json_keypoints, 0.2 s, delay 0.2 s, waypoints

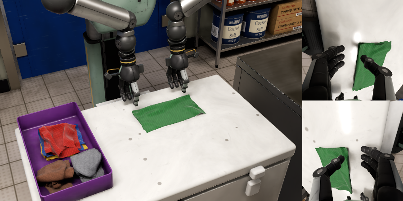R 392 -87 897, 21 -1 -98, -98 0 -21, 41, tips 0 -30 145, 23 29 146, 0 29 147, -23 29 147. L 396 124 897, 21 0 -98, 98 -1 21, 41, tips 0 30 145, 23 -29 147, 0 -29 147, -23 -29 147. Base. Camera 1491 -527 1780, -72 34 -60, 43 90 0
{"right": {"points": [367.1, -85.8, 1014.5, 422.3, -87.0, 903.6, 362.2, -86.9, 890.7], "thumb": [0.0, -30.1, 145.0], "index": [23.0, 29.1, 146.4], "middle": [0.0, 29.0, 146.6], "ring": [-23.0, 29.4, 146.7]}, "left": {"points": [370.5, 123.6, 1014.1, 425.6, 123.6, 903.3, 366.1, 124.5, 890.4], "thumb": [0.0, 29.9, 145.3], "index": [23.0, -28.8, 147.0], "middle": [0.0, -28.7, 146.7], "ring": [-23.0, -28.8, 147.0]}, "base": [0.0, 0.0, 0.000]}

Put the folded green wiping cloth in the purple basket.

{"right": {"points": [374.1, -88.5, 1050.5, 430.6, -94.5, 939.0, 361.9, -84.9, 926.0], "thumb": [0.0, -34.9, 145.0], "index": [23.0, 32.2, 146.4], "middle": [0.0, 33.4, 146.6], "ring": [-23.0, 32.8, 146.7]}, "left": {"points": [373.8, 137.5, 1051.5, 439.4, 137.2, 944.0, 365.2, 138.3, 925.9], "thumb": [0.0, 39.3, 145.3], "index": [23.0, -38.0, 147.0], "middle": [0.0, -38.0, 146.7], "ring": [-23.0, -38.0, 147.0]}, "base": [-0.1, 0.0, 0.000]}
